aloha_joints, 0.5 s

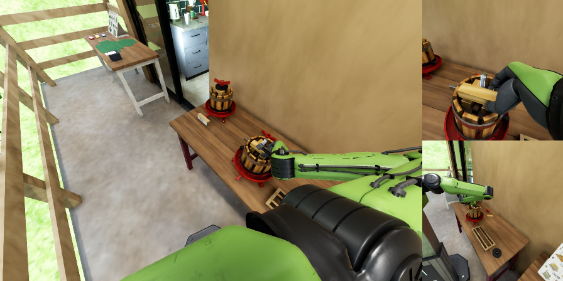R joints -45 79 140 -85 146, 343 -398 240, 43 2 -90, 28 -95 11, 22, tips 15 27 124, 23 64 126, 7 64 125, -10 43 55. Torso joints 818. Base. Head -23 53. Camera 119 -30 785, 56 -24 -80, -39 -92 0
[-0.780, 1.384, 2.452, -1.483, 2.551, 0.23, 0.015, 0.027, 0.124, 0.023, 0.064, 0.126, 0.007, 0.064, 0.125, -0.010, 0.043, 0.055, 0.818, 0.000, 0.000, 0.000, -0.400, 0.919]

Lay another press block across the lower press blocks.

[-0.809, 1.426, 2.436, -1.460, 2.618, 0.07, 0.018, 0.043, 0.120, 0.023, 0.056, 0.123, 0.006, 0.058, 0.123, -0.010, 0.043, 0.056, 0.818, 0.000, 0.000, 0.000, -0.399, 0.920]
